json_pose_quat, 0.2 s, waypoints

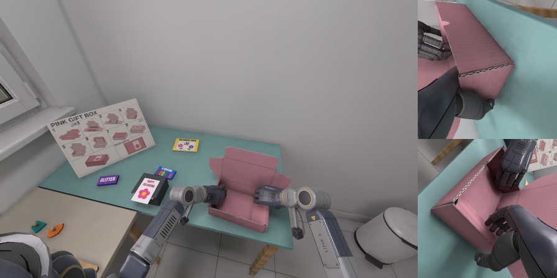R 493 -169 788, 37 -17 -91, 18 98 -11, 54, tips 15 15 124, 21 87 126, 4 81 126, -12 79 122, -28 81 109. L 526 57 751, 72 5 -69, 8 99 15, 4, tips 16 -44 122, 20 -63 124, 4 -63 124, -12 -63 120, -27 -65 109. Base. Camera 112 14 1449, 74 13 -66, 17 -99 0
{"right": {"position": [0.493, -0.169, 0.788], "rotation": [0.195, 0.077, 0.975, -0.074], "gripper": 0.054, "thumb": [0.015, 0.015, 0.124], "index": [0.021, 0.087, 0.126], "middle": [0.004, 0.081, 0.126], "ring": [-0.012, 0.079, 0.122], "little": [-0.028, 0.081, 0.109]}, "left": {"position": [0.526, 0.057, 0.751], "rotation": [0.392, 0.065, 0.916, 0.052], "gripper": 0.004, "thumb": [0.016, -0.044, 0.122], "index": [0.020, -0.063, 0.124], "middle": [0.004, -0.063, 0.124], "ring": [-0.012, -0.063, 0.120], "little": [-0.027, -0.065, 0.109]}, "base": [0.000, 0.000, 0.000]}

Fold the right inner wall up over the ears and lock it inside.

{"right": {"position": [0.498, -0.175, 0.771], "rotation": [0.215, 0.086, 0.967, -0.111], "gripper": 0.051, "index": [0.021, 0.083, 0.126], "middle": [0.004, 0.079, 0.126]}, "left": {"position": [0.524, 0.055, 0.740], "rotation": [0.395, 0.073, 0.915, 0.045], "gripper": 0.000, "thumb": [0.020, -0.071, 0.108], "index": [0.020, -0.052, 0.120], "middle": [0.004, -0.059, 0.122], "ring": [-0.012, -0.062, 0.120], "little": [-0.027, -0.066, 0.109]}}
